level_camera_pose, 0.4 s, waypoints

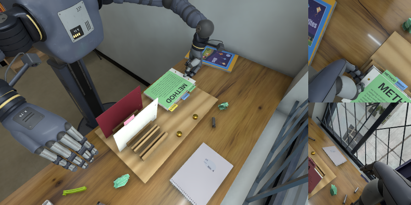R -199 365 165, 16 98 -8, 89 -18 -42, 96, tips 15 -12 123, 21 106 124, 4 106 125, -13 107 122, -28 104 102. L 142 565 615, -63 64 -45, -50 -77 -39, 3, tips 15 -41 122, 24 -58 126, 7 -58 126, -10 -43 56, -22 -41 51. Camera 630, -2 78 62, 100 3 0
R450591291516598492589482458096t500500500i500500500m500500500r500500500l500500500 L536641404437564455450423461003t500500500i500500500m500500500r500500500l500500500

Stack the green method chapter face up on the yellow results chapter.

L536642404438565456449424460015t500509502i499496499m500495499r500503507l501502505
